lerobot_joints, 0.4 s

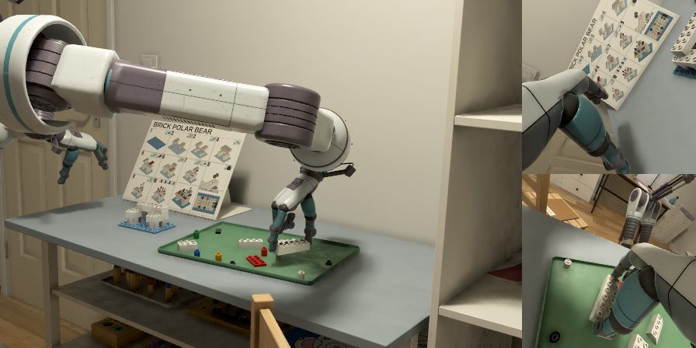R joints 85 78 -74 87 110 -100 -136, 508 -590 63, 0 -1 -100, -80 59 0, 58, tips 21 6 153, 21 115 155, 9 54 84. L joints 77 52 -67 129 13 -74 40, 679 148 142, 40 26 -88, -84 48 -24, 119, tips 22 14 152, 30 -130 154, 6 -130 154. Torso joints 429. Camera -1048 -1081 567, 92 34 -20, 35 -94 3
{"right_j1.pos": 85.2, "right_j2.pos": 78.0, "right_j3.pos": -74.3, "right_j4.pos": 87.3, "right_j5.pos": 109.6, "right_j6.pos": -100.0, "right_j7.pos": -135.7, "right_grip.pos": 49, "right_thumb_x.pos": 21.2, "right_thumb_y.pos": 5.7, "right_thumb_z.pos": 153.4, "right_index_x.pos": 21.1, "right_index_y.pos": 115.1, "right_index_z.pos": 154.7, "right_middle_x.pos": 8.9, "right_middle_y.pos": 54.0, "right_middle_z.pos": 84.0, "left_j1.pos": 76.9, "left_j2.pos": 52.0, "left_j3.pos": -66.7, "left_j4.pos": 129.5, "left_j5.pos": 12.9, "left_j6.pos": -73.8, "left_j7.pos": 39.7, "left_grip.pos": 100, "left_thumb_x.pos": 21.6, "left_thumb_y.pos": 13.5, "left_thumb_z.pos": 151.9, "left_index_x.pos": 29.9, "left_index_y.pos": -129.7, "left_index_z.pos": 153.6, "left_middle_x.pos": 5.8, "left_middle_y.pos": -130.2, "left_middle_z.pos": 154.5, "t1.pos": 428.8}

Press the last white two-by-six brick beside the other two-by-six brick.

{"right_j1.pos": 87.6, "right_j2.pos": 77.7, "right_j3.pos": -72.9, "right_j4.pos": 94.5, "right_j5.pos": 116.4, "right_j6.pos": -93.6, "right_j7.pos": -116.0, "right_grip.pos": 36, "right_thumb_x.pos": 22.3, "right_thumb_y.pos": 34.4, "right_thumb_z.pos": 151.8, "right_index_x.pos": 23.3, "right_index_y.pos": 86.1, "right_index_z.pos": 154.5, "right_middle_x.pos": 8.9, "right_middle_y.pos": 55.1, "right_middle_z.pos": 79.7, "left_j1.pos": 76.8, "left_j2.pos": 52.0, "left_j3.pos": -66.7, "left_j4.pos": 129.4, "left_j5.pos": 12.8, "left_j6.pos": -73.7, "left_j7.pos": 39.7, "left_grip.pos": 100, "left_thumb_x.pos": 21.6, "left_thumb_y.pos": 13.5, "left_thumb_z.pos": 151.9, "left_index_x.pos": 29.9, "left_index_y.pos": -129.7, "left_index_z.pos": 153.6, "left_middle_x.pos": 5.8, "left_middle_y.pos": -130.2, "left_middle_z.pos": 154.5, "t1.pos": 429.7}
